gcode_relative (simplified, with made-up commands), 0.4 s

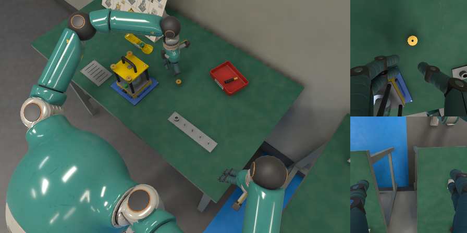R 322 -427 203, 1 1 -100, 0 100 1, 126, tips 0 -75 146, 12 74 147, -12 74 147. L 583 80 105, -1 0 -100, -38 -92 0, 30, tips 0 24 145, 12 -23 147, -12 -23 147. Base. Camera 98 -376 968, 33 31 -89, 65 -76 -2

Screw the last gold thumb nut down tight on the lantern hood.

T2 G91 G1 X17.3 Y-17.9 Z-53.7 A0.0 B-0.4 C3.3 S29.8
